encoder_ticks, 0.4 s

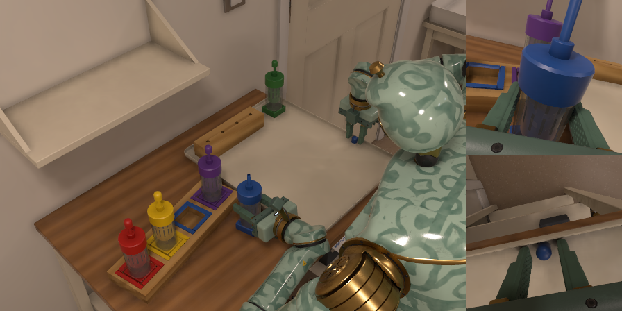R joints 78 83 -82 109 -125 91 97, 415 -448 24, 1 0 -100, -99 12 -1, 32. L joints 45 21 -82 121 -12 -98 -73, 481 4 84, 97 -18 -14, -18 -98 1, 54. Torso joints 265. Base. Camera -66 707 1017, 48 -58 -66, -79 -61 -4
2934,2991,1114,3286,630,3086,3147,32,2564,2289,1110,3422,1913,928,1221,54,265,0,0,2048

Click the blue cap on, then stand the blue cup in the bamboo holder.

2929,2990,1112,3284,630,3077,3152,32,2564,2289,1110,3422,1913,928,1221,44,265,0,0,2048
